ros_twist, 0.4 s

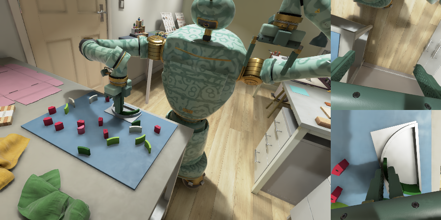R 473 -249 807, -1 0 -100, -100 8 1, 10. L 344 226 1077, 0 0 -100, 0 100 0, 110. Base. Camera 977 78 1218, -81 -21 -55, -34 93 15

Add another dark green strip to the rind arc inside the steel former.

right_twist: {linear: {x: 0.037, y: 0.003, z: 0.070}, angular: {x: -0.01, y: -0.02, z: 0.04}}
right_gripper: {position: 0.018}
left_twist: {linear: {x: 0.000, y: 0.000, z: 0.000}, angular: {x: 0.00, y: 0.00, z: 0.00}}
left_gripper: {position: 0.110}
cmd_vel: {linear: {x: 0.000, y: 0.000}, angular: {z: 0.000}}
